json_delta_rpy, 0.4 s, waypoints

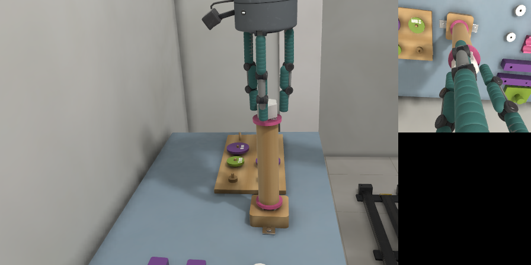R 569 92 238, 1 0 -100, -78 62 -1, 46. Base. Camera 529 752 476, 23 -89 -39, -97 -21 -9

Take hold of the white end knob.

{"arm": {"position": {"x": 0.9, "y": -1.6, "z": -0.1}, "rotation": {"roll": -0.1, "pitch": -0.1, "yaw": 50.2}}}
